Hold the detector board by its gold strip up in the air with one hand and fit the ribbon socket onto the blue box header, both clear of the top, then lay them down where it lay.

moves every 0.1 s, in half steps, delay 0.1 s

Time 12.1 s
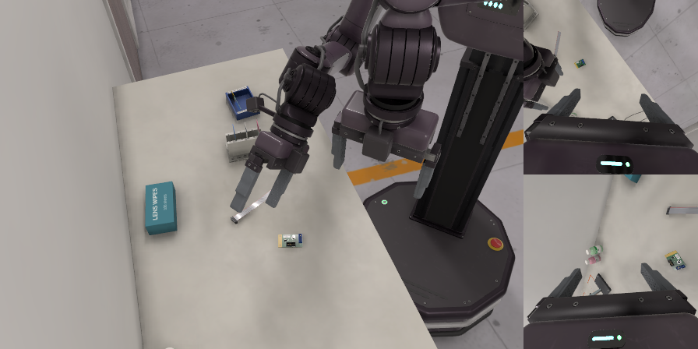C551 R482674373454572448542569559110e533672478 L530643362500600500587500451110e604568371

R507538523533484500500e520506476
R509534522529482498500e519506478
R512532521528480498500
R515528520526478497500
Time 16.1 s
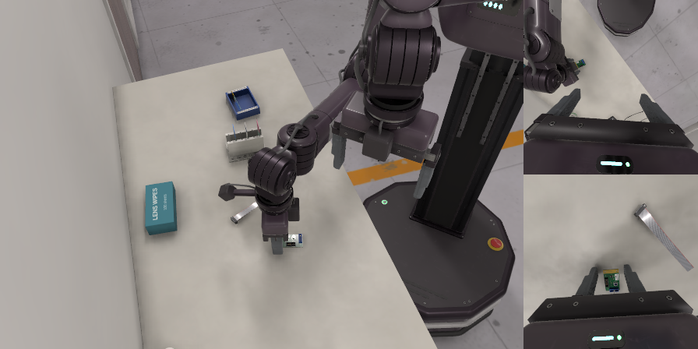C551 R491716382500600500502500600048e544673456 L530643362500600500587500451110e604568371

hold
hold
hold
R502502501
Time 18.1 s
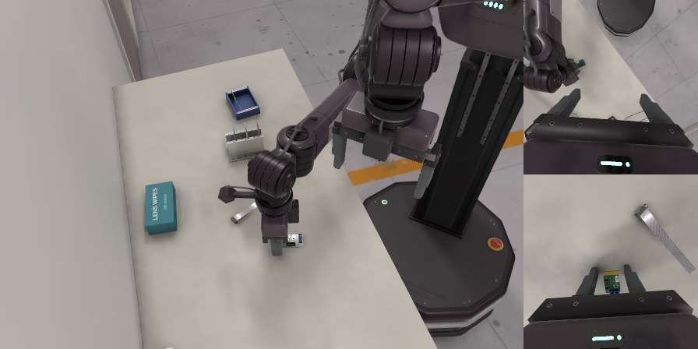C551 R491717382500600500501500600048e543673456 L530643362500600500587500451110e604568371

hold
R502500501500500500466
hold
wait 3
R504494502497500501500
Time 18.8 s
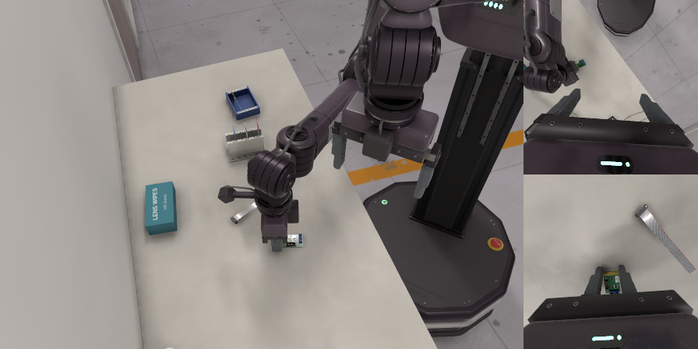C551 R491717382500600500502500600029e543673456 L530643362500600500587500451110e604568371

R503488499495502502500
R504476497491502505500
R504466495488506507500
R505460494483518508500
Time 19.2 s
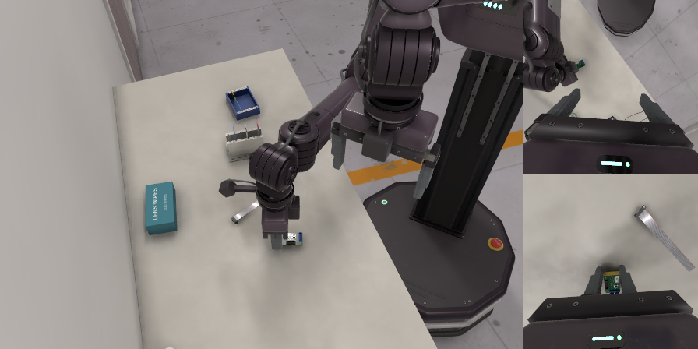C551 R491714382498600495503505600029e545674457 L530643362500600500587500451110e604568371

R507458490482532505500 L504500502499500502460
R510460489479550501500 L503506499504502506460
R510462487479566497500 L504514497507504512460e529508467
R514464484477580492500 L503530493514510527500e561522436
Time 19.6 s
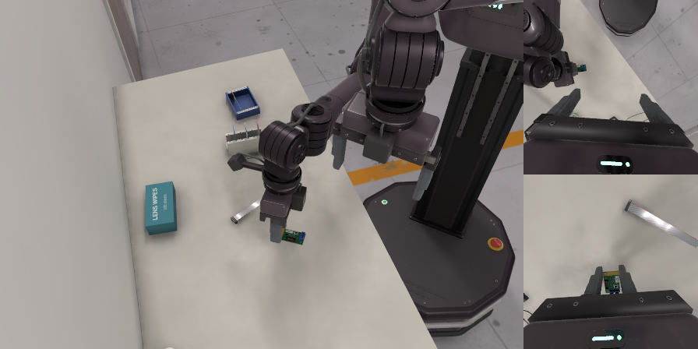C551 R492705379491598482533520592029e548675460 L530644362497600502587504450110e606569369

R514464484476586489500 L502542490520514538500
R517466484476588486500 L503548488524516547460
R516468485475588484500 L503550488524516553460
R518470486472586480500 L502554487523516555460
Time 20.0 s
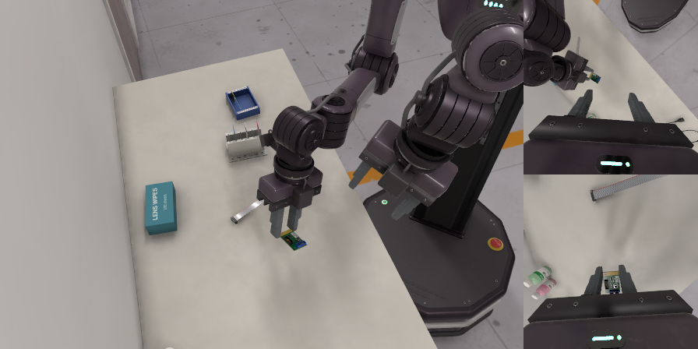C551 R495698375485595472584528546029e547675464 L530654359469593519575536445059e623578352

R516472485472584480500 L501554489521516554465e596594461
R516476485474580476500 L500550491517516552500e579590478
R515476487472578476500 L498548490514514551500e561586489
R515478487471578473500 L495546491512514550500e543582498
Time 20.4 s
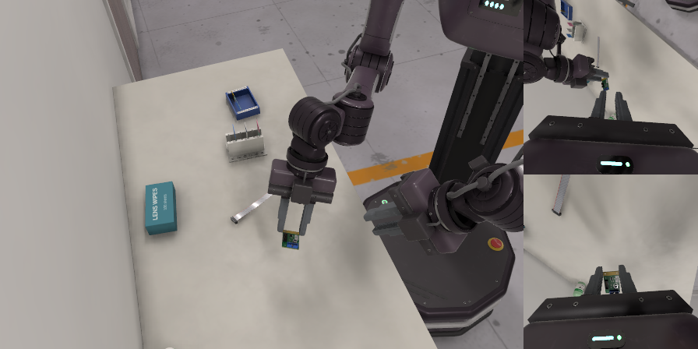C551 R499692372479591463597515481029e545675465 L530665357439570536547569445017e645598343

R515480487472580471500 L495544491510512549500e531578506
R515482487472582467500 L494540493507510545500
R512484488470580466500 L493536497504508542500
R514488489468578465500 L487534500502506538500
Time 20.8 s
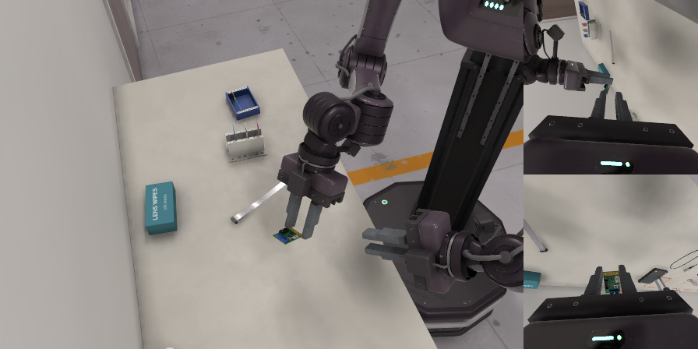C551 R502688369475587457567484427029e541674464 L528675354423543547514584447017e652615344

R513486491469580463500e516498485 L482530505502506538500
R510488494470578461500e514500493 L477524507501504536500
R506492496470576461500e523502493 L473522511498504532500
R506494496471570464500e527502490 L467518518500502529500
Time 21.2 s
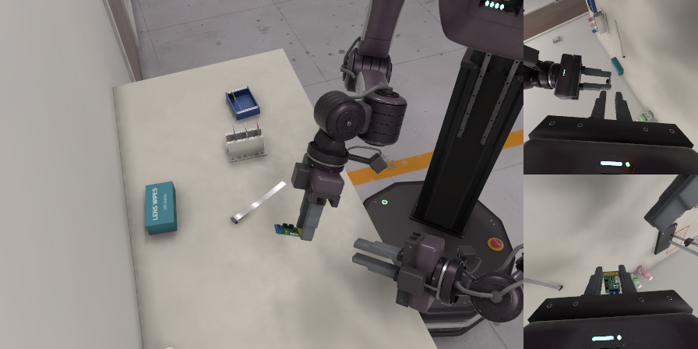C551 R504686366472584453506453412029e543674461 L524681355416519551488585448017e649629348

R504494497475560468500e524500491 L462512520501500525500
R504496500482542476500 L460508523502500519500
R502496501489526486500e517500492 L459504527505500513500
R502498501494514493500 L461502526505500509500
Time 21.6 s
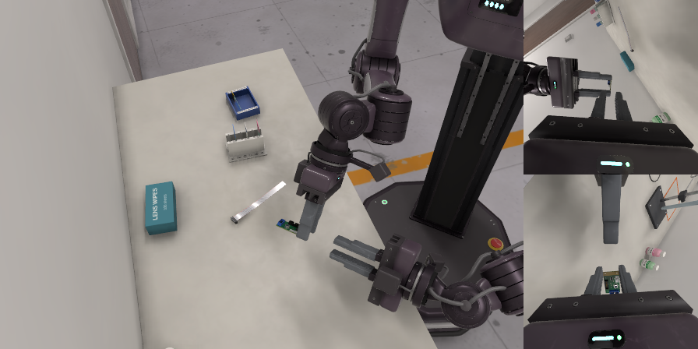C551 R505685365470582451461443428029e548674460 L515684359415504552473582449017e640639354

R501498503 L467500522502500505500
L480498515
L492498507
L498498504
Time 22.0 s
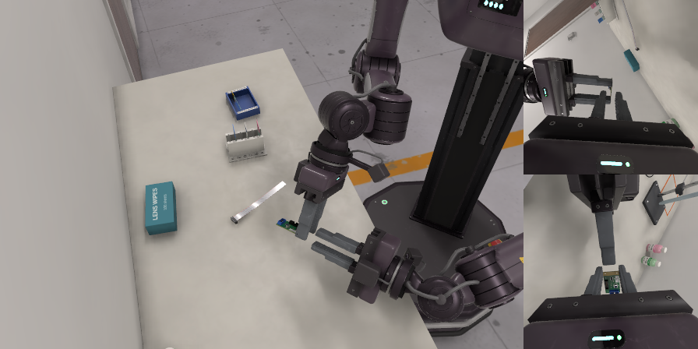C551 R504685366470582451457442430029e548674460 L509685363415500552470582451017e632642359

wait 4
L504498502
hold
L503496504
hold
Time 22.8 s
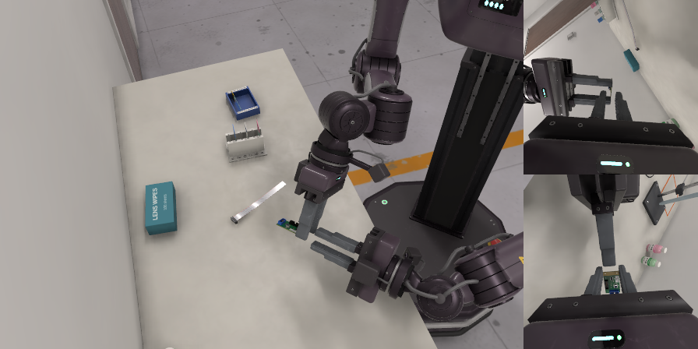C551 R505685366470582451458443430029e548674460 L508685363415500552470582451017e632642359

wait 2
L501498503
L497498505
L491500509
L485500513498498499500
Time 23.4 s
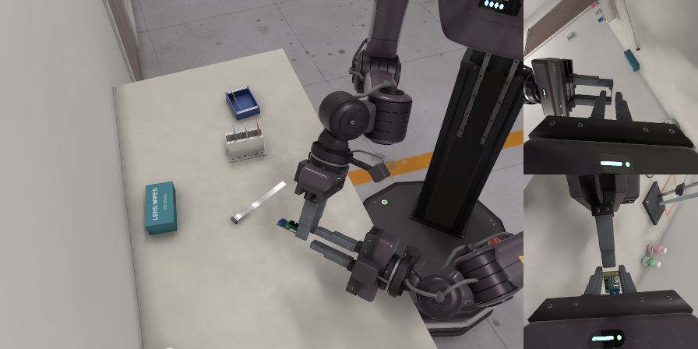C551 R505685365470582451458443430029e548674460 L508684364415500552470582451017e632642359

L482498514
L482496514
L489498510
L495498506
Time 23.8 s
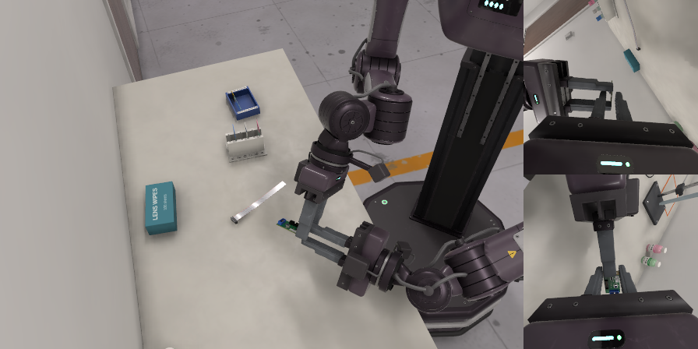C551 R505685366470582451458443430029e548674460 L504684366414501551471582450017e629642360

L498498504
hold
hold
L502498501500500500484
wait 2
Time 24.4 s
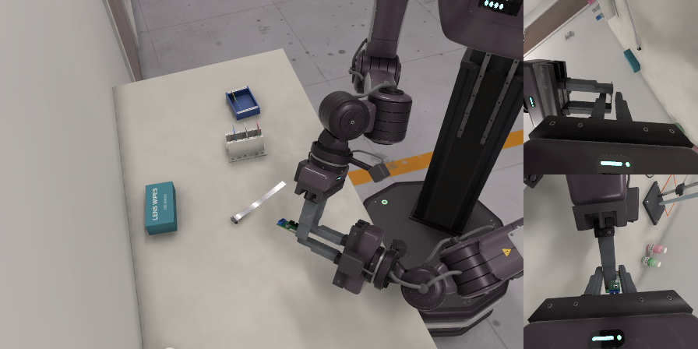C551 R505685366470582451458443430029e548674460 L503685367414501551471582450017e628643361

hold
hold
L503496504
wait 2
R502498501500500500517
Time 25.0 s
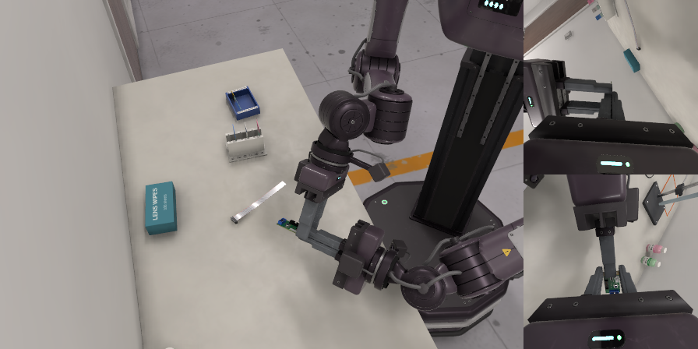C551 R505685366470582451458442430029e548674460 L503685367414501551471582450000e628643361

hold
hold
hold
hold
hold
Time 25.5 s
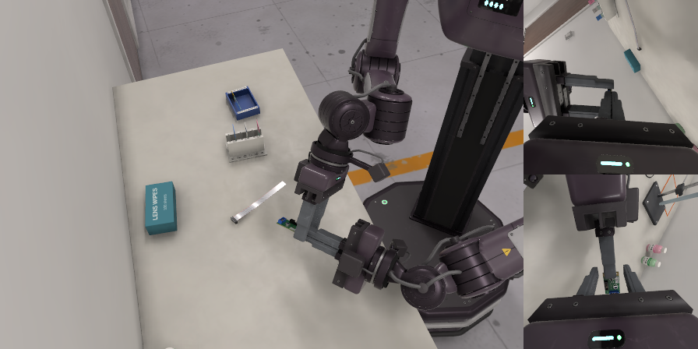C551 R505685366470582451457443430046e548674460 L503684367414501551471582450000e628643361

R503494504
R506490507
R506482512e462498515 L504498500
R506476516e447496524 L510498498
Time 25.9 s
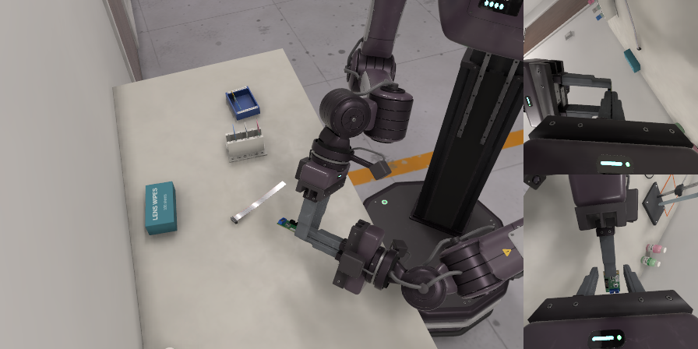C551 R505684366470582451457442430046e545674461 L503684367414501551471582450000e628643361

R502476519499500502500e456494523 L515498496
R498480519498500504500e478498518 L519498493
R494486517498498504500e500502513 L519498493
R488494516499498506500 L517498492
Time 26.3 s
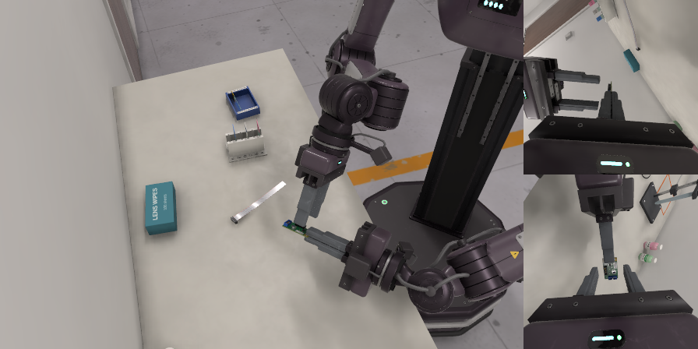C551 R505679370469581450459441431046e535673467 L506685366414501551471582450000e631642359

R483500518504490511500 L511498496
R478502518508480517500
R478504518515466525500 L504498502
R477506520521450534500
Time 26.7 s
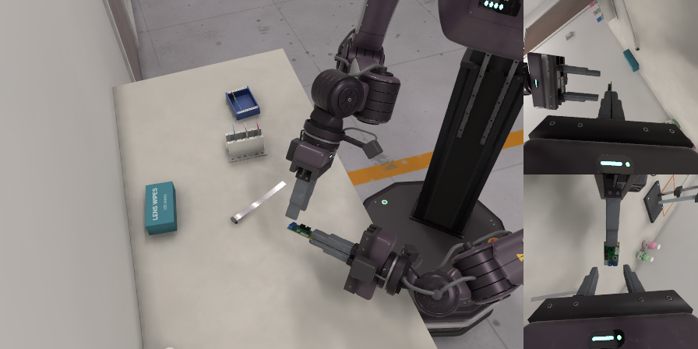C551 R500680374467580450473441424046e541674471 L507685365414501551471582450000e632642359

R475508521527438541500
R475510521532430544500
R473510520535424548500
R473512520535422548500
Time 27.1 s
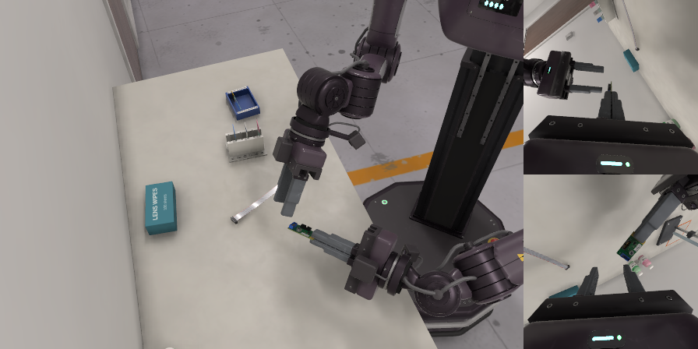C551 R494682378466580451532461414046e551676474 L508685364414501551471582450000e632642359

R473514520538422547500
R473514520539422545500
R472516522539418545500
R470516521539414545500
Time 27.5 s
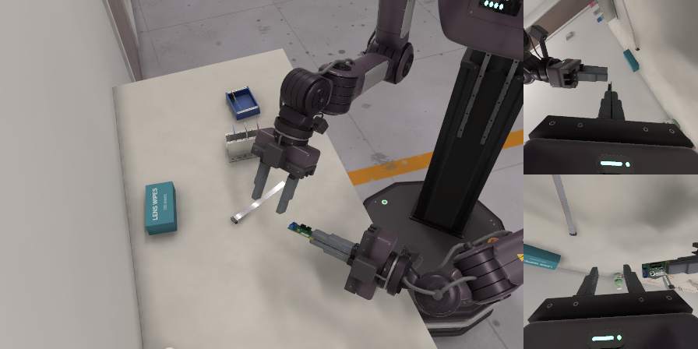C551 R487685383467582454584504446046e557676473 L508685365414501551471582450000e632642359

R472518522539414543500
R473518520539416539500
R474518518538416536500
R475520519538416536500
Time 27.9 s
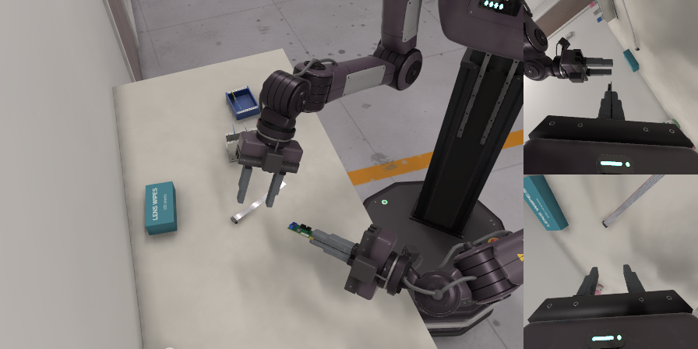C551 R481690387470586459591539515046e560676468 L508685365414501551471582450000e632642359

R478520518537416533486
R478518518537414529500
R481518517536412526500
R483520516536412526500
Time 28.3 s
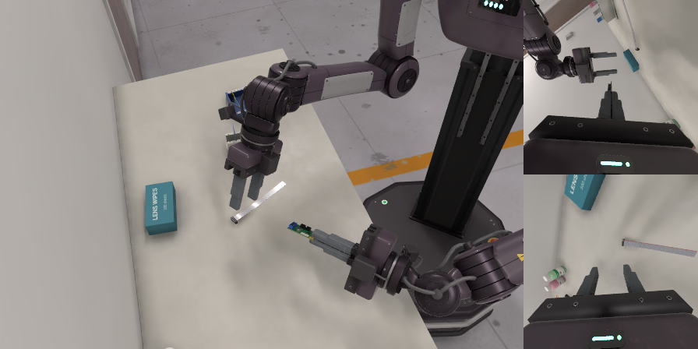C551 R475695391474590466548543576046e557675461 L508685365414501551471582450000e632642359

R486520516535412523500
R486518516535410519500
R490518513533414515500
R493518510531420510500
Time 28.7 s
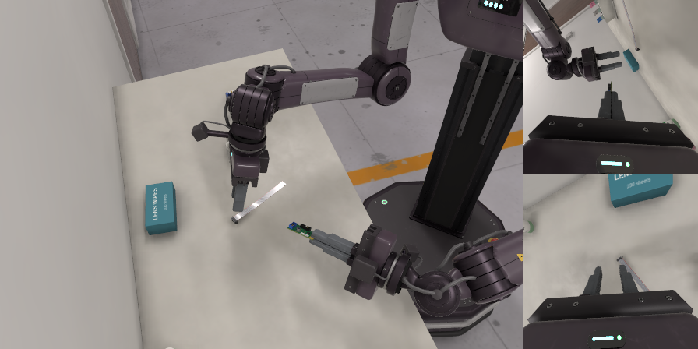C551 R471700394480595475480521596032e551673454 L507685365414501551471582450000e632642359

R496516509528430507500
R498514508523446502500
R500512509516464499500e480494491
R500506504510480498500
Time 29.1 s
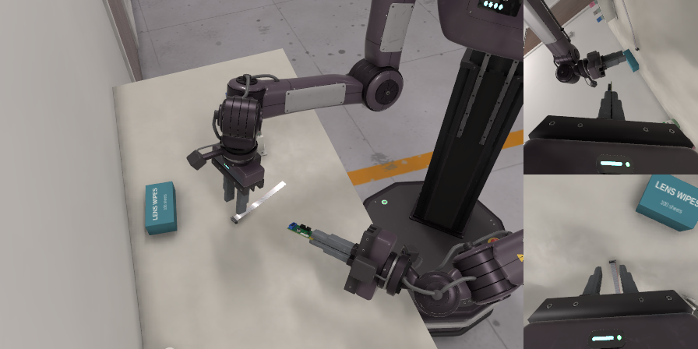C551 R470704396486598486436502577032e545671448 L507685364414501551471582450000e632642359

R503502504505490498500
hold
hold
hold
R500506500503500499497
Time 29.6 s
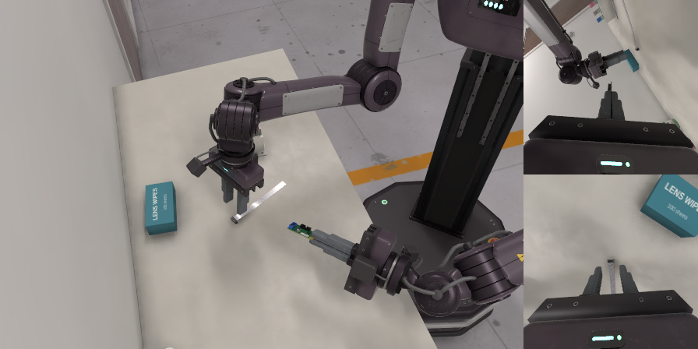C551 R470705396488599488431500572032e544670447 L507685364414501551471582450000e632642359

R498518499506500496500
R496530498509500491500
R497538496507498490500
R496534498505498494500
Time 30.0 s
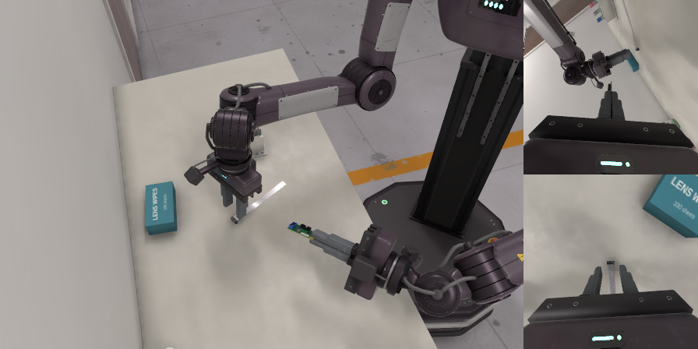C551 R469709396492599492431500572032e540670447 L508685365414501551471582450000e632642359

R499524502504500497500
R502514501
R504508502500500500500
hold
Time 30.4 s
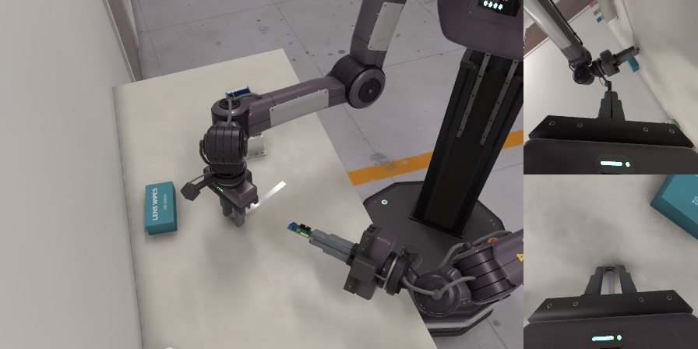C551 R468716396495600495430500572029e536670449 L507685365414501551471582450000e632642359

hold
R503498499500500500471
hold
R502496501
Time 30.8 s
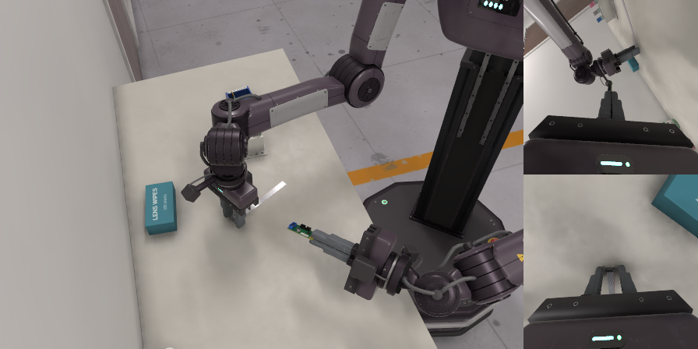C551 R468716395496600495430500572029e536670450 L507685364414501551471582450000e632642359

hold
hold
hold
hold
